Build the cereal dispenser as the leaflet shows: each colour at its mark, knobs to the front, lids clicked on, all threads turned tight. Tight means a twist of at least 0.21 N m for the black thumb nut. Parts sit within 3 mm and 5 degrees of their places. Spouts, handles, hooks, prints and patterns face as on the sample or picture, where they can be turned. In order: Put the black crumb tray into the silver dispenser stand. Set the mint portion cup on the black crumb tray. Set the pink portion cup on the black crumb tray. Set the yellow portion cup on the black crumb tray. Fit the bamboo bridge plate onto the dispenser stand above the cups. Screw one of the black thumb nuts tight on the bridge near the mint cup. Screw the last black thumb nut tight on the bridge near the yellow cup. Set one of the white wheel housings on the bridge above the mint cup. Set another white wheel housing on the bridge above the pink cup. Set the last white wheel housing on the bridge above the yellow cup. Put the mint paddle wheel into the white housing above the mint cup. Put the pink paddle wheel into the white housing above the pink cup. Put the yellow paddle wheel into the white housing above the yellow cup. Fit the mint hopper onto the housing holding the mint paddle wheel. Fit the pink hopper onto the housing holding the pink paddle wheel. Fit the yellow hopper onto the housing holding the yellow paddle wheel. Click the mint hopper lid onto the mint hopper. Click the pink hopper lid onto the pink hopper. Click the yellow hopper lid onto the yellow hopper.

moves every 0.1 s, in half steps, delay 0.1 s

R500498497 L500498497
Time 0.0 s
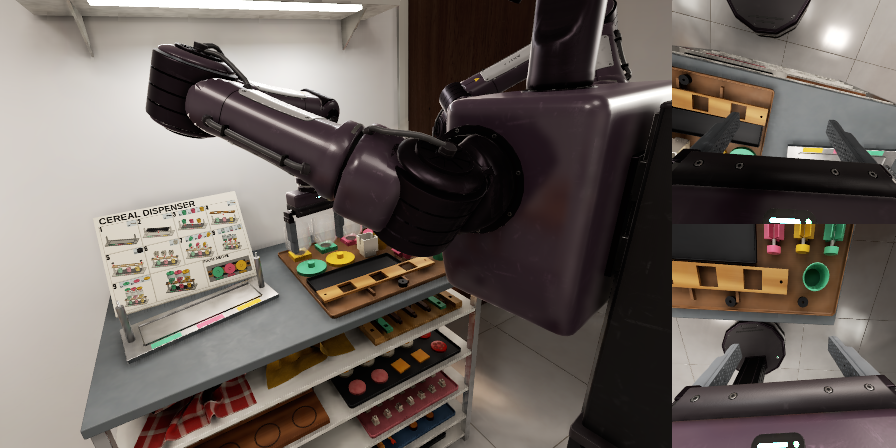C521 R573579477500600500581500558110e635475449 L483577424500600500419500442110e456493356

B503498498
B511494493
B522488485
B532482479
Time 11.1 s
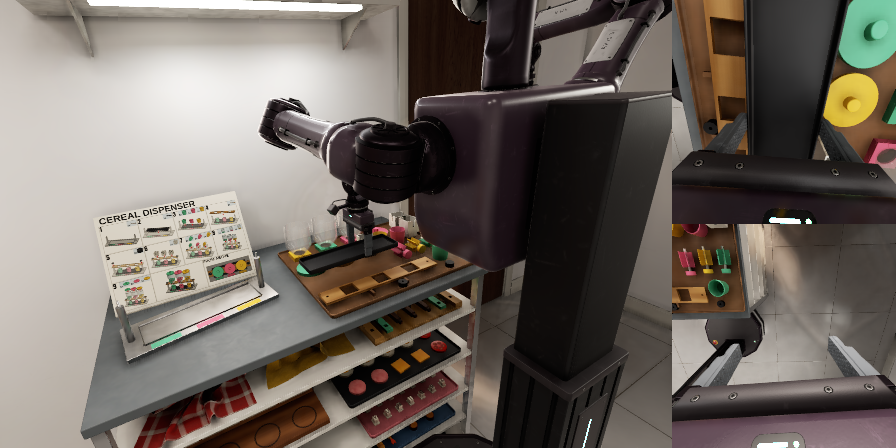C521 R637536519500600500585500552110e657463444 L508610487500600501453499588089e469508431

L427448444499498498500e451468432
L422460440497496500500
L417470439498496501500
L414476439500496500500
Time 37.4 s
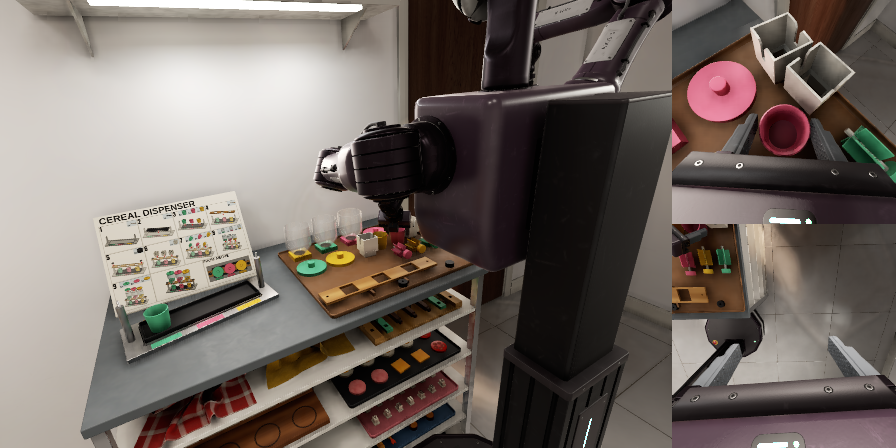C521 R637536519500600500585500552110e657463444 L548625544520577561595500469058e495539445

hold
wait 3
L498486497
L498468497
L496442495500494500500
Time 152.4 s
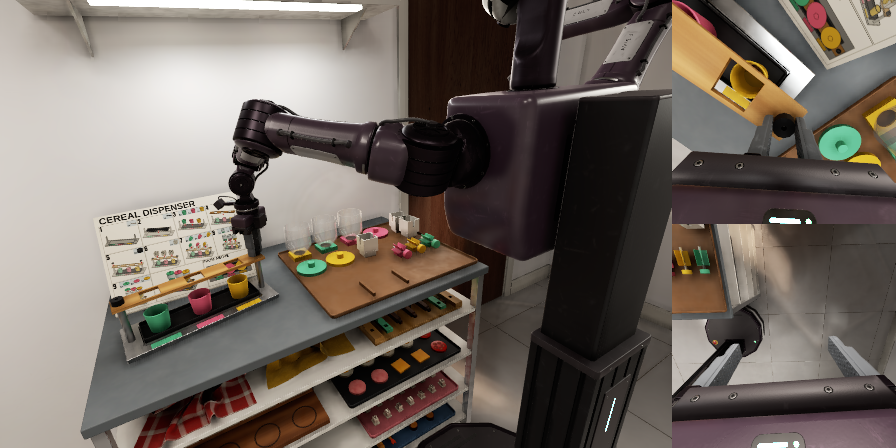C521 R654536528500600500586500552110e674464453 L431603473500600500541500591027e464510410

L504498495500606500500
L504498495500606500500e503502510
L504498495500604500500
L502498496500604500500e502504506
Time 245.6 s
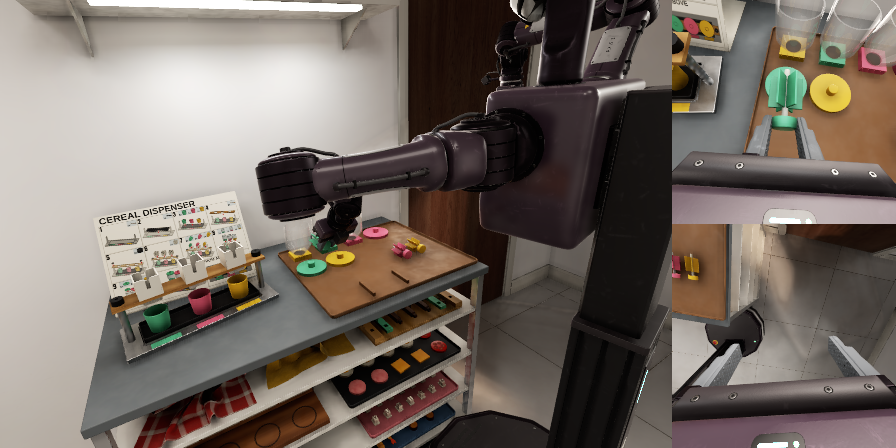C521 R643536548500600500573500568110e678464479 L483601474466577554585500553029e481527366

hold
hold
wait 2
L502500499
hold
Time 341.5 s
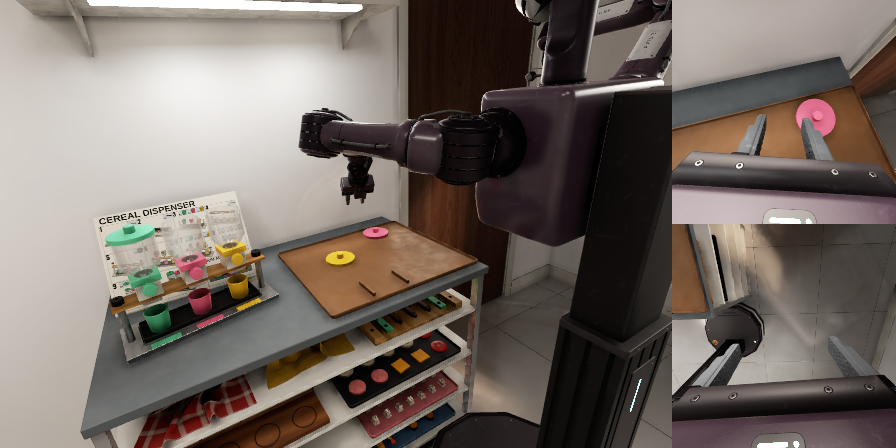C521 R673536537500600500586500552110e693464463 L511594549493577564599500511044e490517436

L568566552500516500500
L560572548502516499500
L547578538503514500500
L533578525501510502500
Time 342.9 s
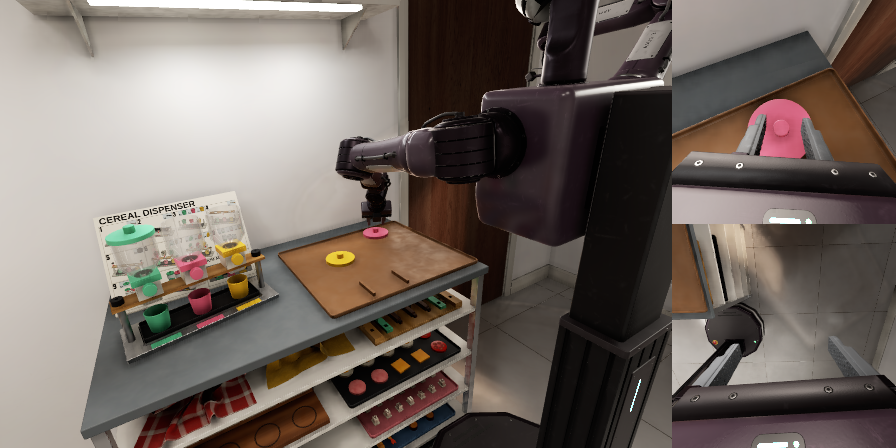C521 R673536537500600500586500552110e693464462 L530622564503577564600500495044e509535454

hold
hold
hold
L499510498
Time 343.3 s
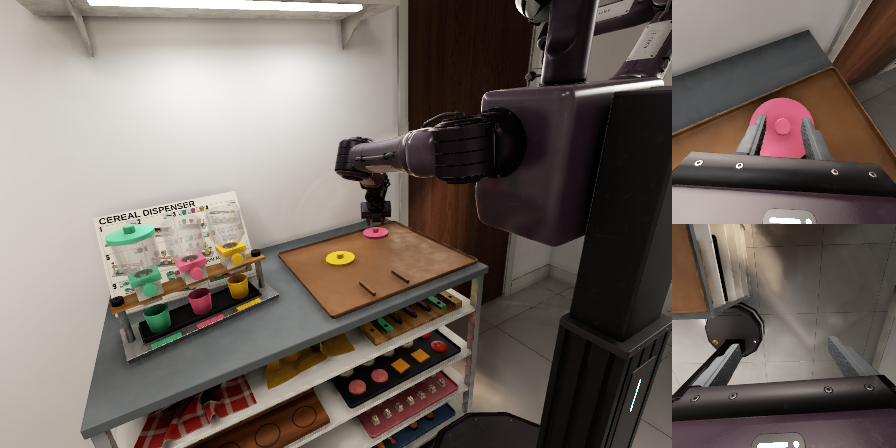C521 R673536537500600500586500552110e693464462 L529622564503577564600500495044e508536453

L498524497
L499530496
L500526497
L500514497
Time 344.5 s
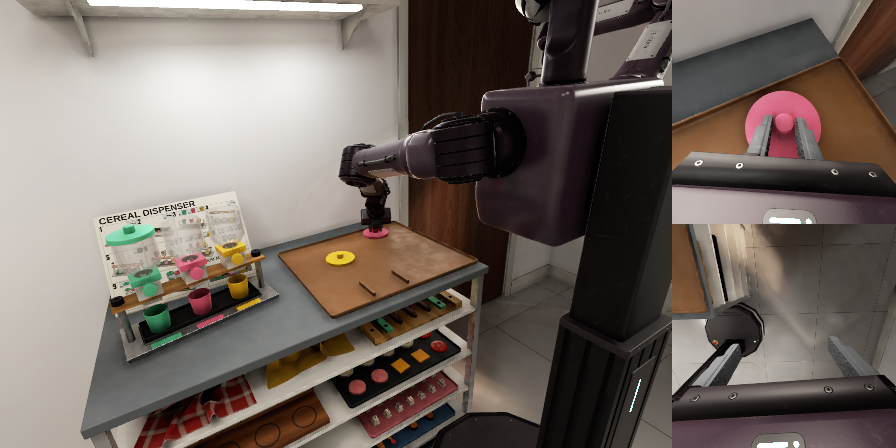C521 R673536537500600500586500552110e693464462 L529629564503577564600500495023e510540454

hold
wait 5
L498486497
L498468497
L493442493500494500500
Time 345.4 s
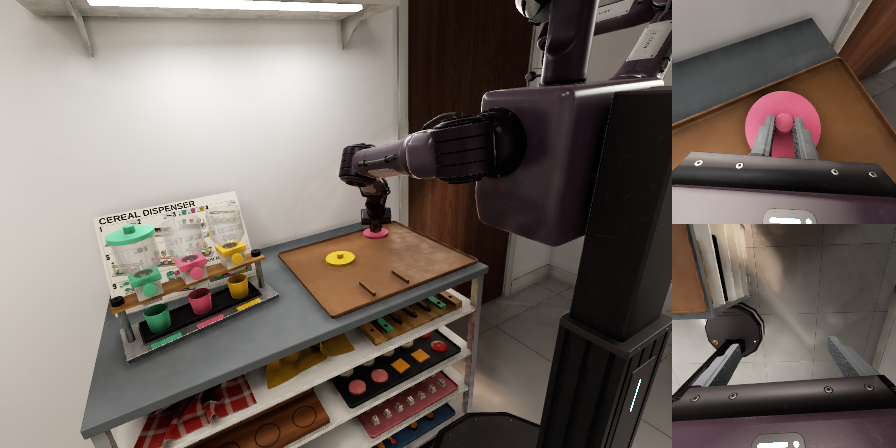C521 R673536537500600500586500552110e693464462 L529628564503577564600500495022e510539454

L487422485500488500500
L471412474500482500500e467444482
L459412463500480500500e460446472
L446416455500478500500e459456463
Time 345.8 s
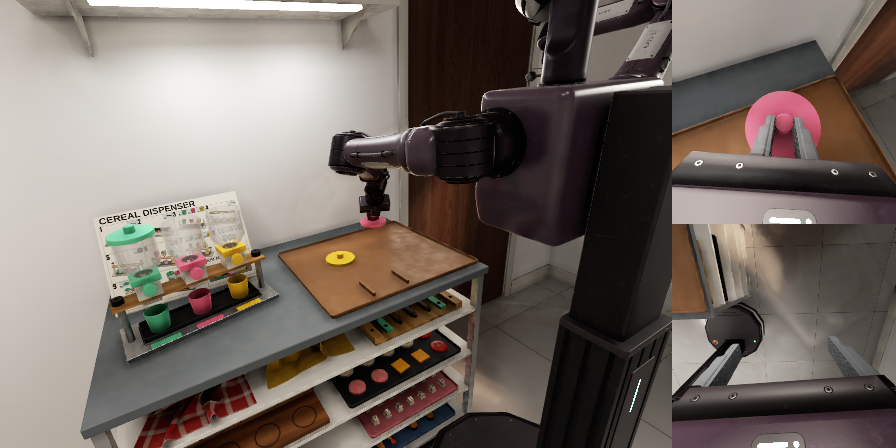C521 R673536537500600500586500552110e693464462 L526613561498577564600500503022e503530451

L440426447500476500500e459460461
L435432444500474500500
L431438442500472500500
L427442437500470500500
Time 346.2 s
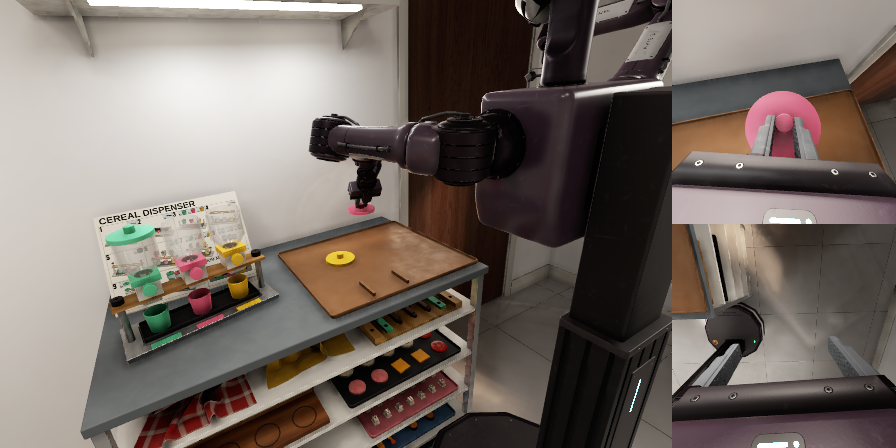C521 R673536537500600500586500552110e693464462 L513596551486576563598500521022e494520441

L426448435499470498500
L423450435499470498500
L422454433498468501500
L422456430498468501500
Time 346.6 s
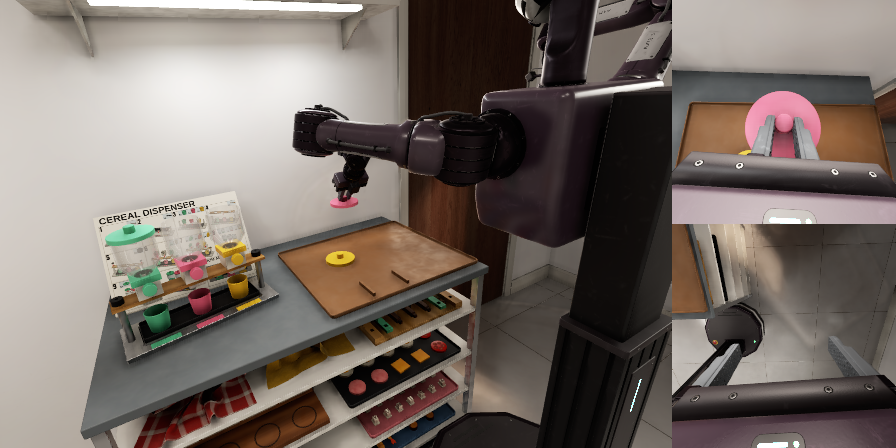C521 R673536537500600500586500552110e693464462 L497584538473576559591499542022e486515429

L422458430500468500500e485480462
L421460431500466500500
L422460430500466500500
L421460429500466500500
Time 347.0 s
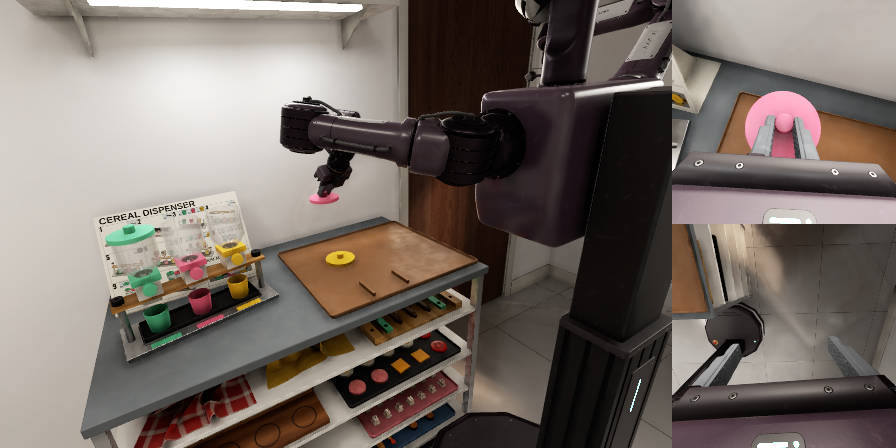C521 R673536537500600500586500552110e693464463 L480575523459576550578500563022e482511419

L421458429498466501500
L424460429498466501500e497478472
L424460429500466500500e503460473
L425458431500468500500e506452471
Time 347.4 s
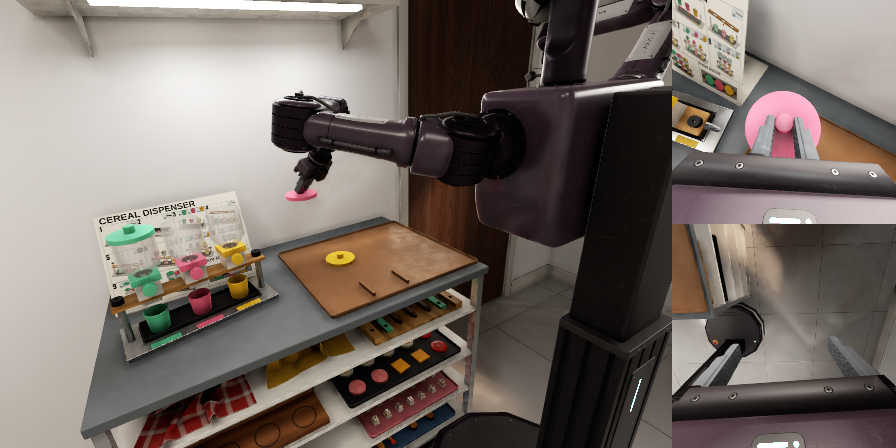C521 R673536537500600500586500552110e693464463 L463566508448576538559500581022e480508410

L426458428500468500500e510452473
L426458428500468500500e510462476
L426458428500468500500e505480479
L426460428498470501500e503488483
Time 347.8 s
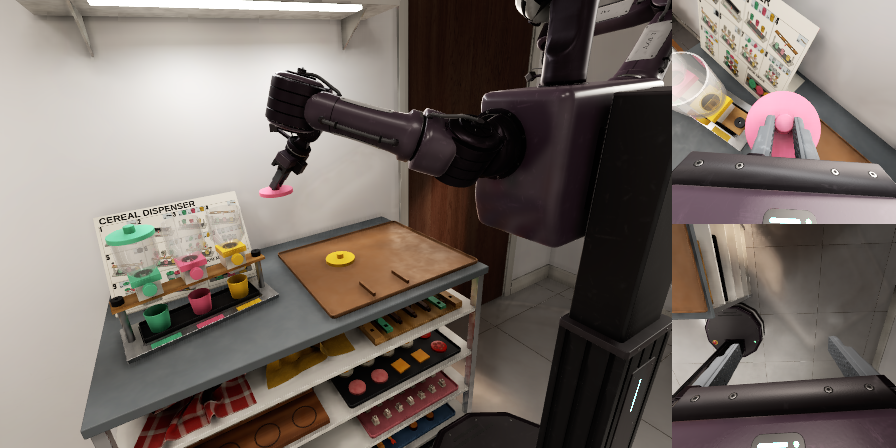C521 R673536537500600500586500552110e693464463 L446557493441577525538499593022e482498403

L426464428498470501500e505482486
L426464428500472500500e505484486
L426466428500474500500e503490488
L426474428500474500500e503494490
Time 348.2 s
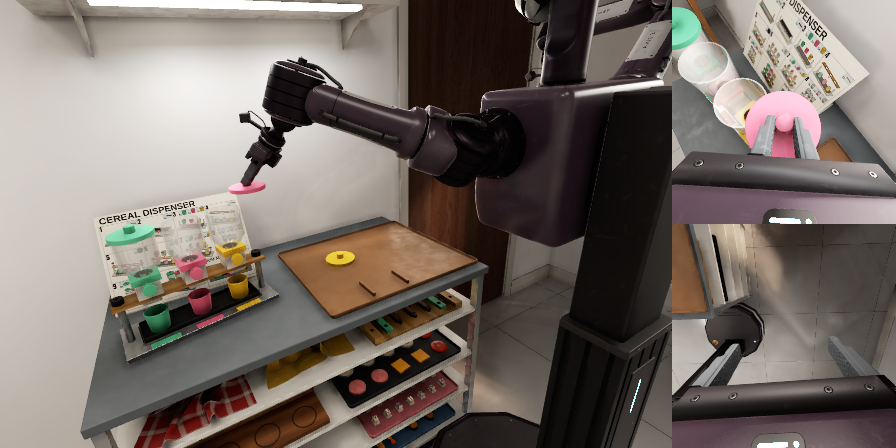C521 R673536537500600500586500552110e693464463 L429549477437577510516500599022e482495398

L424480426500474503500e501496494
L424492426500478503500
L428508431500480500500
L445532444500484500500
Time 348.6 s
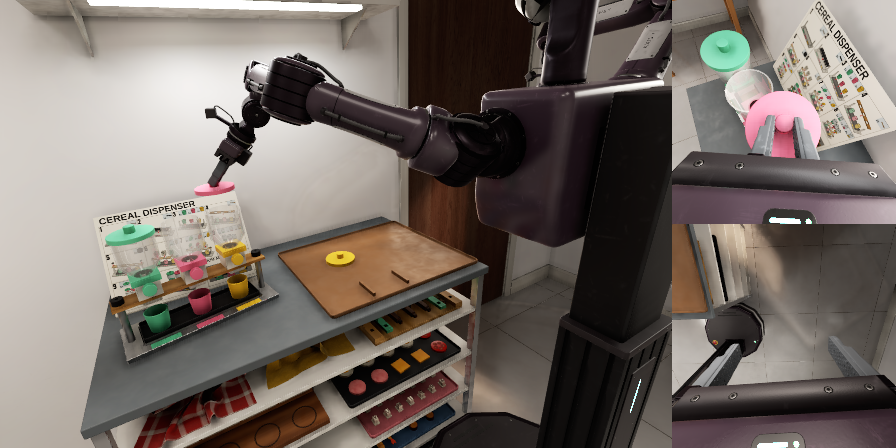C521 R673536537500600500586500552110e693464463 L412545462436577498497500600022e482495394

L462550461500488503500
L481546477
L497530492500498500500
L503514498
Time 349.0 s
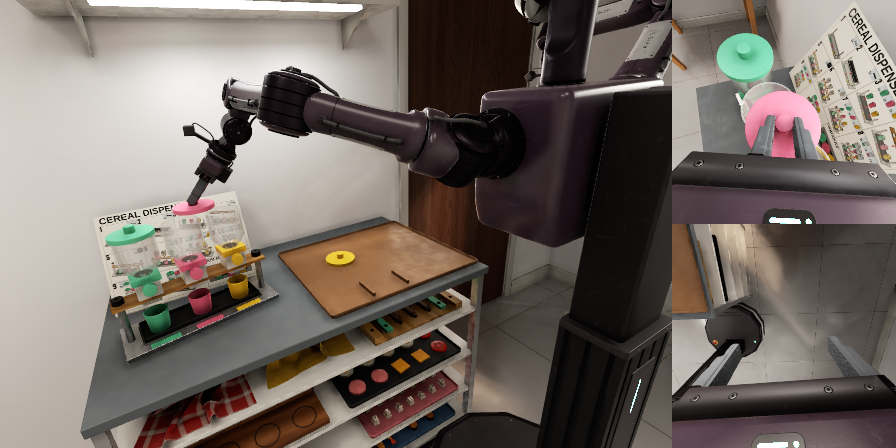C521 R672536537500600500586500552110e693464463 L402555453436576492488500599022e480500393

hold
hold
hold
hold
hold
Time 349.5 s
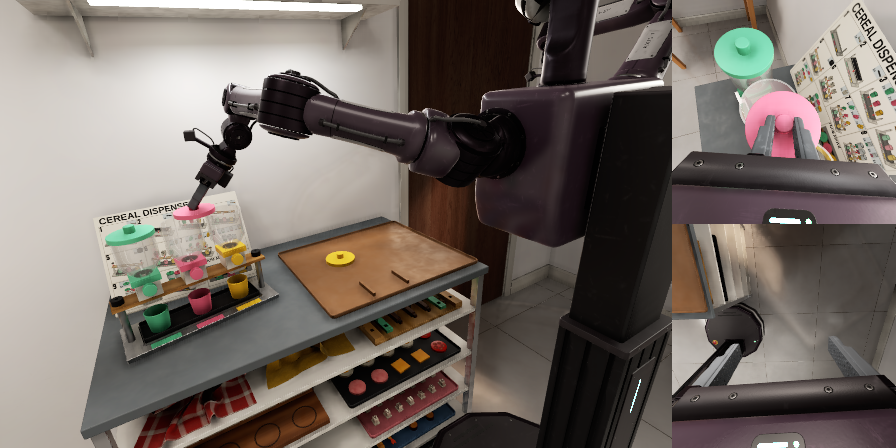C521 R673536537500600500586500552110e693464463 L402557453436577492488500599022e480500393

L504498499
L506498501
hold
hold
hold
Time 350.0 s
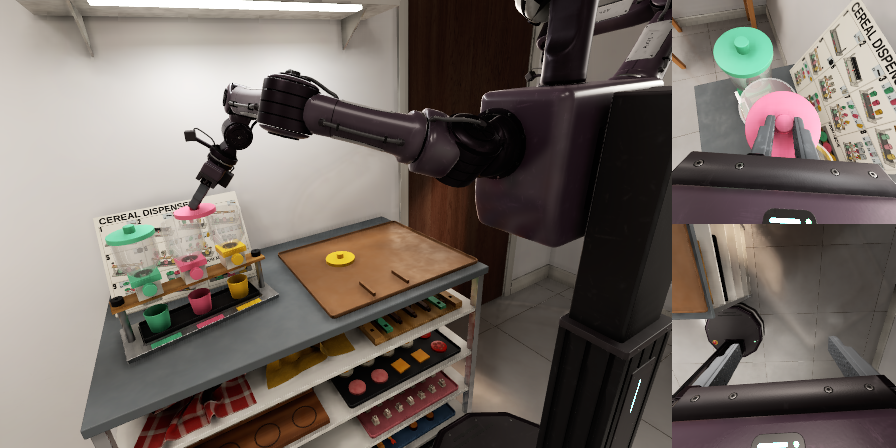C521 R673536537500600500586500552110e693464463 L403557453436577492488500599022e480500393

L496494491495500506500
L485492483489500513500
L479492478489500515500
L477494475489500513500
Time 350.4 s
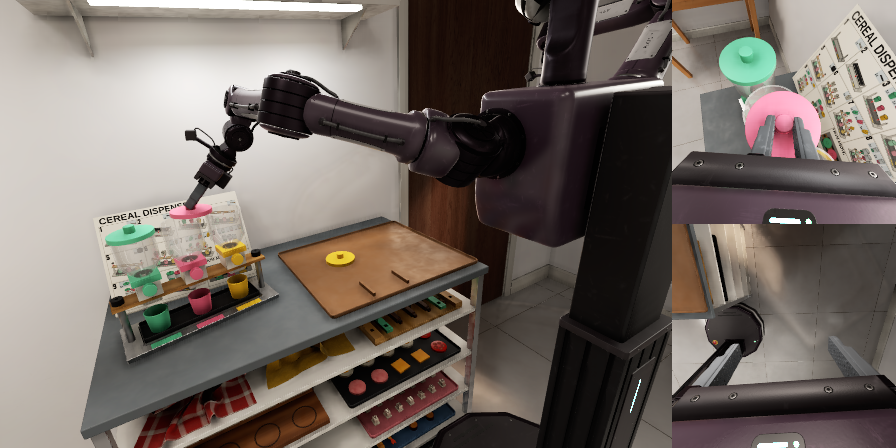C521 R673536537500600500586500552110e693464463 L400556451432572488488504599022e480500393

L482498478493500507500e496514498
L489504485e494516499
L496510491
L499512496
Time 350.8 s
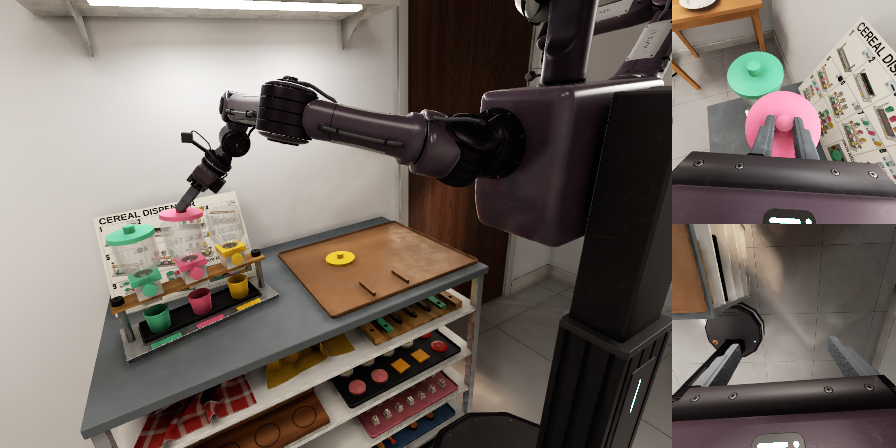C521 R672535537500600500586500552110e693464463 L396556447429568485487508599022e479503392

L498506494
L494500492
L494500492503500498500
L498502494507500493500
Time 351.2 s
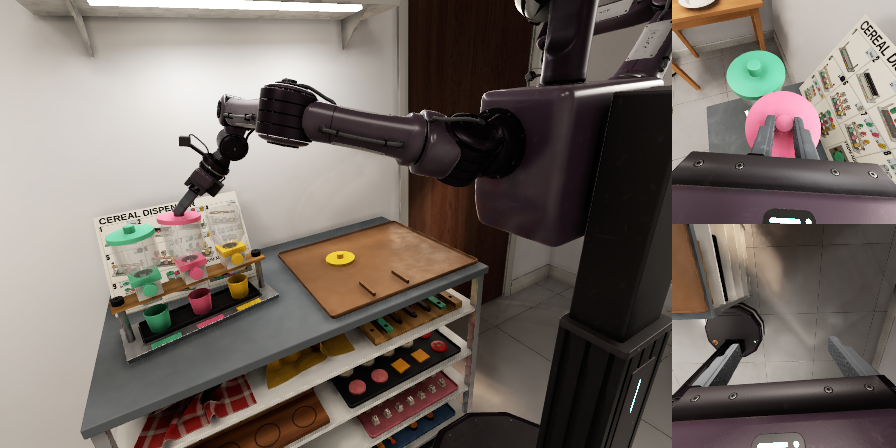C521 R673536537500600500586500552110e693464463 L395558446429569486487508599022e479504391

L499504496510500490500
L500504497512500489500
L502506496510500490500
L502506496505500494500
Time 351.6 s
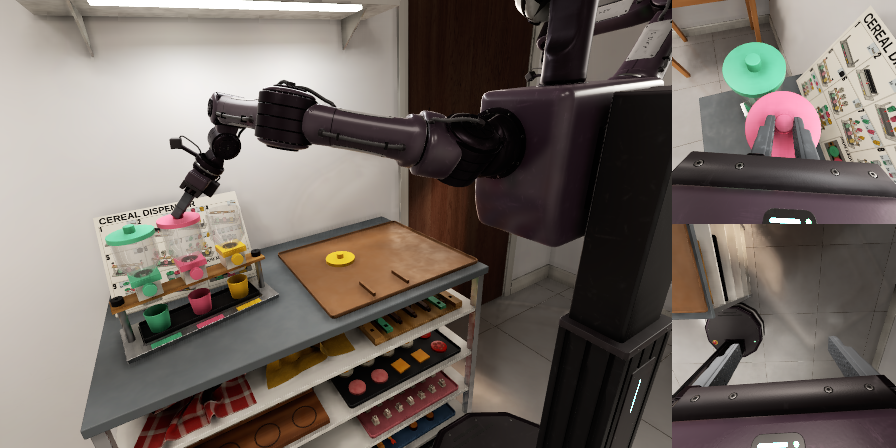C521 R673536537500600500586500552110e693464463 L394560446434575491488501599022e479505389

L502502499502500496500
hold
hold
hold
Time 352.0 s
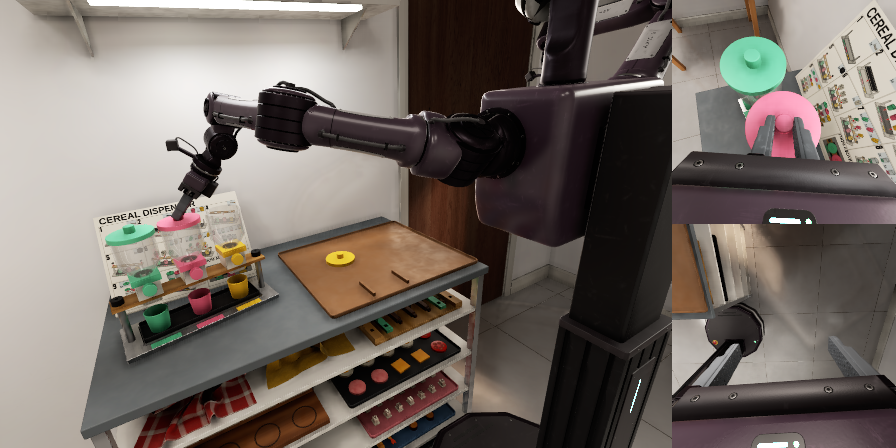C521 R672536537500600500586500552110e693464463 L394560446436577492488500599022e479505389

L503504498
L503512498
L502520499
L500528497
L500536497
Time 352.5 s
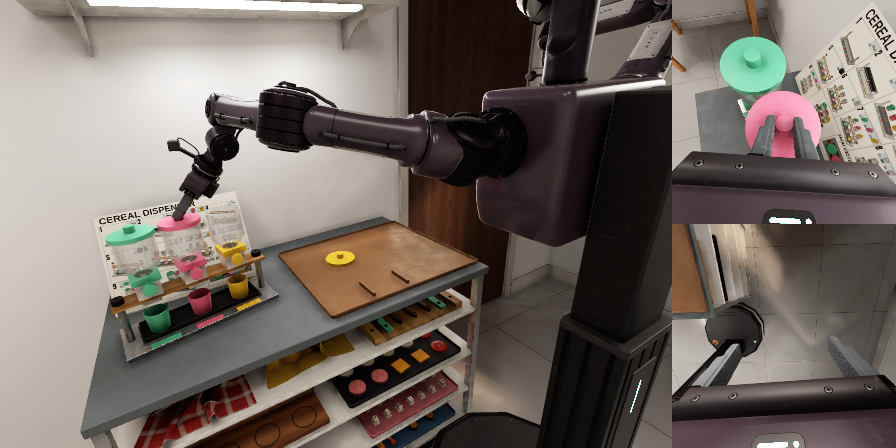C521 R673536537500600500586500552110e693464463 L394561446435576492487500599022e479505389

L498540497e495520504
L496542495
hold
hold
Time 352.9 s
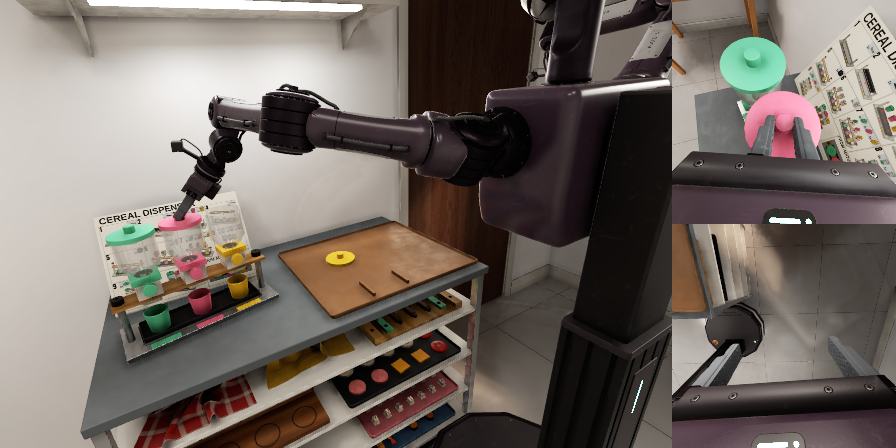C521 R674536537500600500586500552110e693464463 L395561446433574492487499599022e478507389

hold
L498526494
L499516496
L499508496
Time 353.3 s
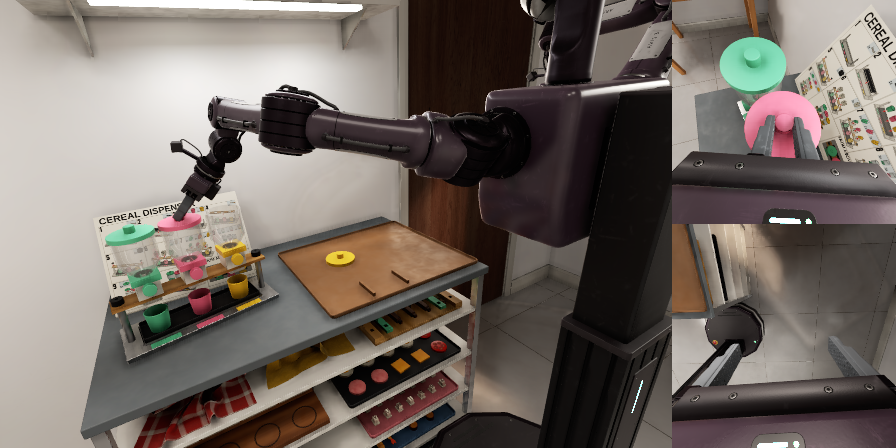C521 R673536537500600500586500552110e693464463 L395561446434574492487499599022e478507389

L502502496501502494516
hold
L505500496500500497500
hold
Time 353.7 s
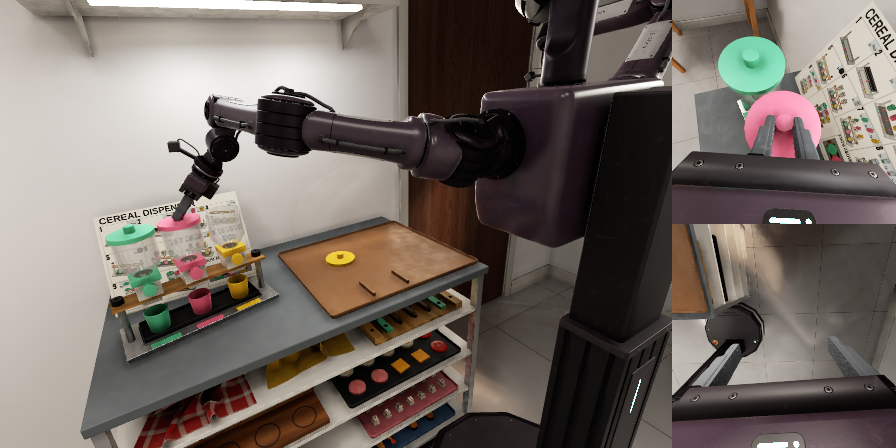C521 R672536537500600500586500552110e693464463 L394561446435576492488500599022e478507389

hold
hold
L503498498
L503486498
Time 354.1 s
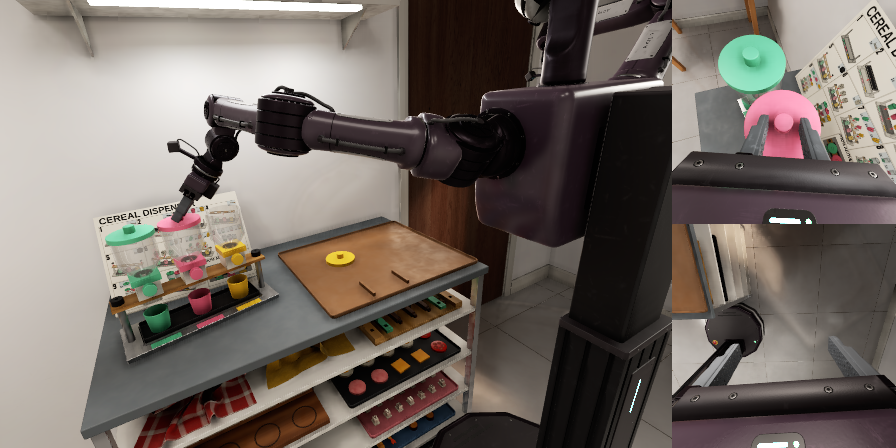C521 R673535537500600500586500552110e693464463 L394561446436576492488500599038e478507389

L504470499500500500506
L510450503500504500500
L517438510502508499500
L542444527500512497500
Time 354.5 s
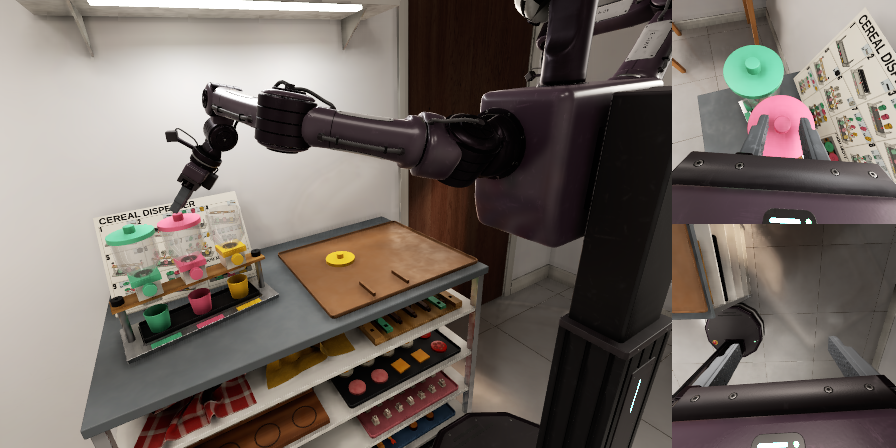C521 R672535537500600500586500552110e693464463 L395554446436577494490500599040e479505389

L566462544500514497500e506478505
L581482555499518496500e509472506
L588500560499520496500e509474506
L591514560499522496500e505484506
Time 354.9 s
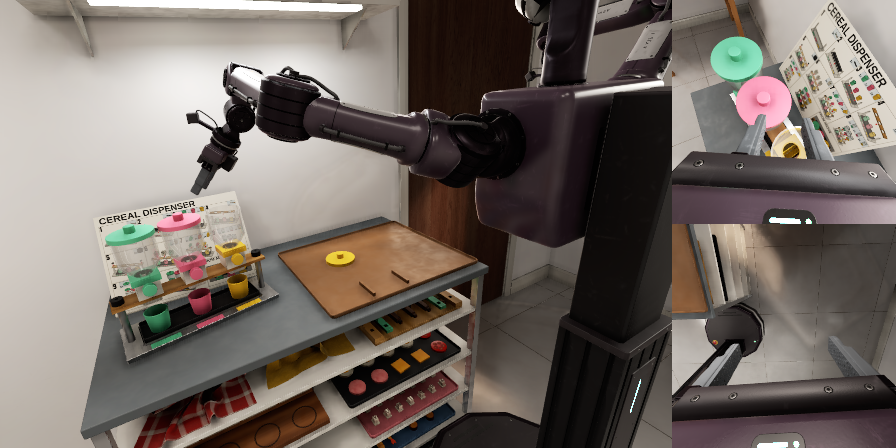C521 R673536537500600500586500552110e693464463 L410547457438578501502500600044e480501388

L589520559500524493500e501494509
L587524558500526493500e499498513
L587528558498528494500e500498517
L588528560498528494500e501496522
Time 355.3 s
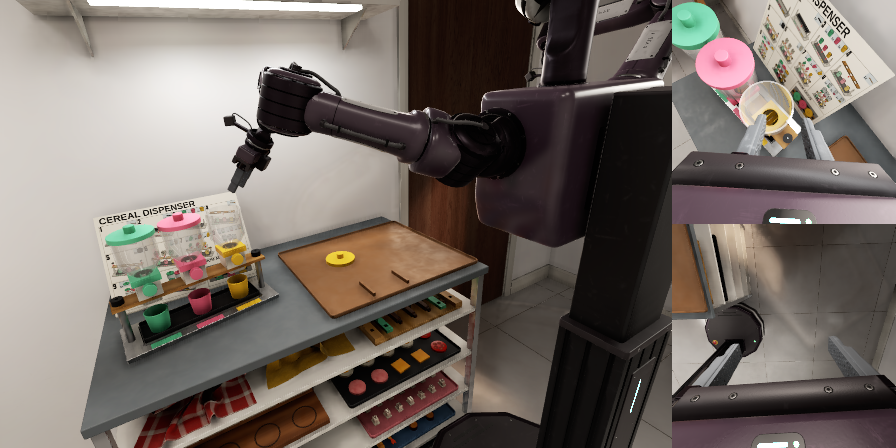C521 R673535537500600500586500552110e693464463 L429552470442581512521500598044e481499389

L588528560500528493500e500496524
L588528560500528493500
L587532555498528494500
L585536557498530494500
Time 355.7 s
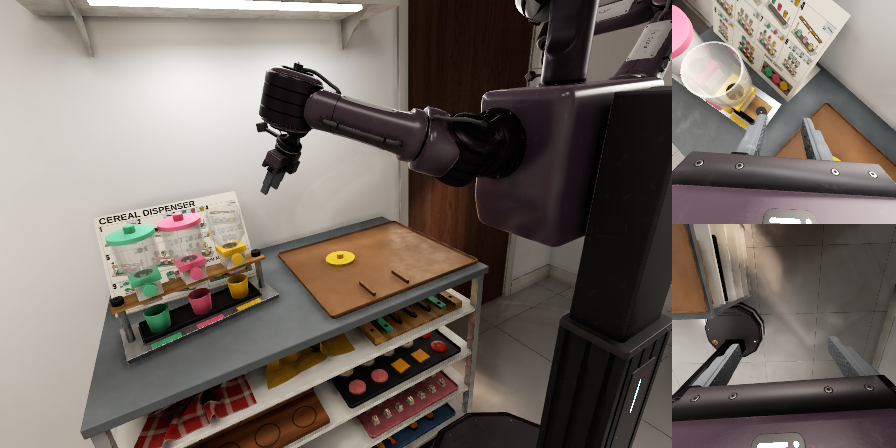C521 R673536537500600500586500552110e693464463 L448559484450583523541500591044e481498394

L583540556498530494500
L580546553496530495500e506496543
L578552550496528495500
L574558548496528495500
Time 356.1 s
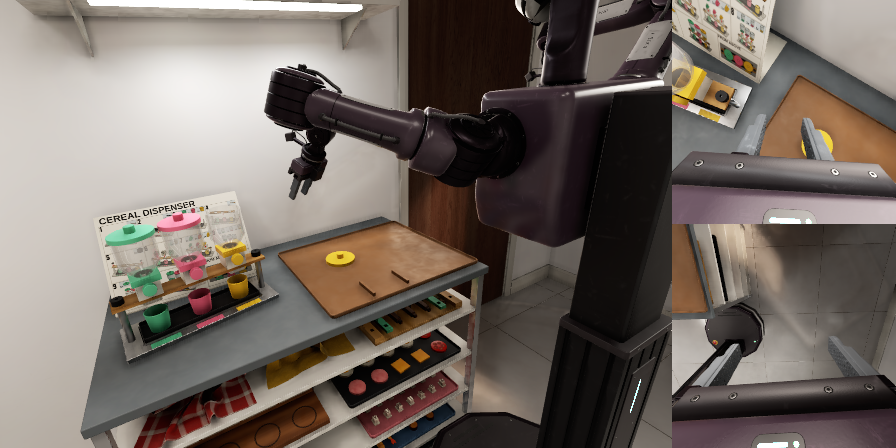C521 R673536537500600500586500552110e693464463 L466568496459586531560501580044e482498402

L572566544495528494500
L564574540496526495500
L557580535496526495500
L549586531498524497500e506526545
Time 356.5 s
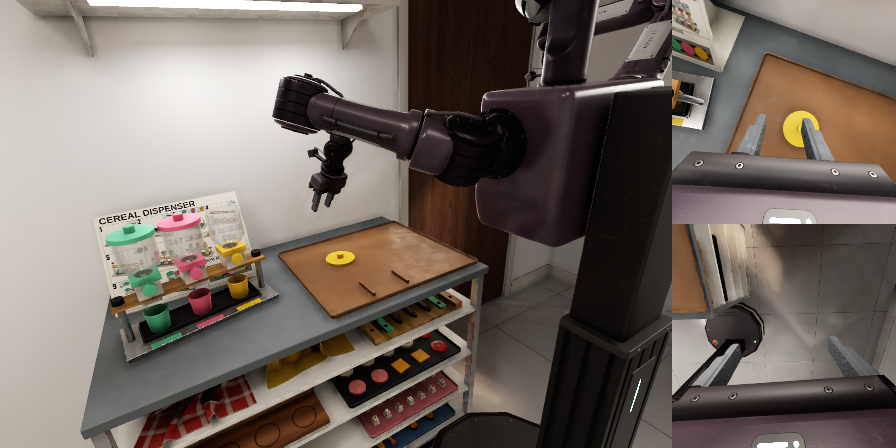C521 R673536537500600500586500552110e693464463 L482584506469588535575501566044e483501412

L540590525498522497500e506530543
L533596518498522497500e505538538
L527598513498520497500e502554533
L516594508499516498500e498562521
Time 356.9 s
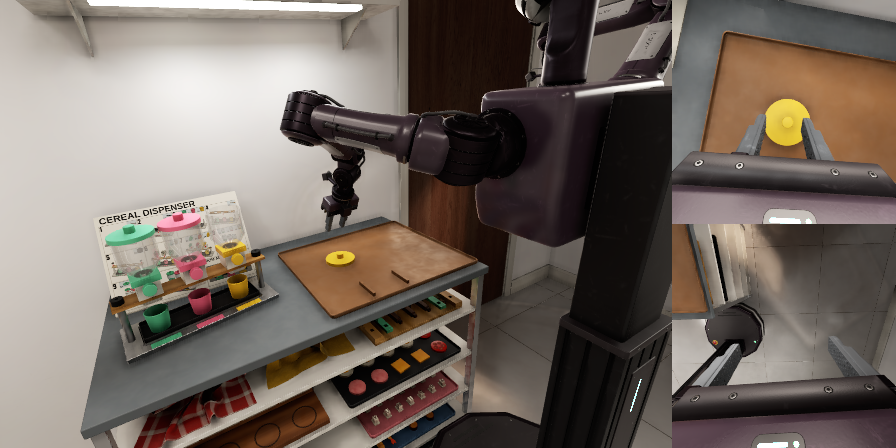C521 R673536537500600500586500552110e693464463 L490605512477590537585501552044e484508422

L510584503499512498500
L504560499
L502534499
L500516497
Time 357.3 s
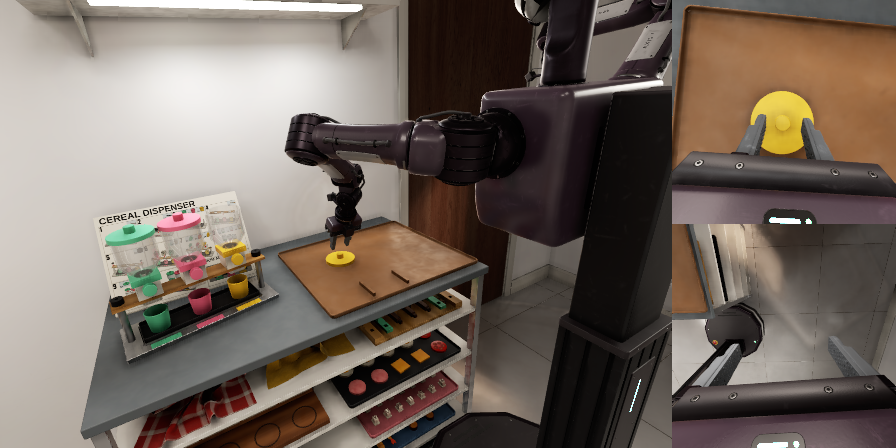C521 R673536537500600500586500552110e693464463 L492621513480591537589500546044e484518426

hold
hold
hold
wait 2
L496498498
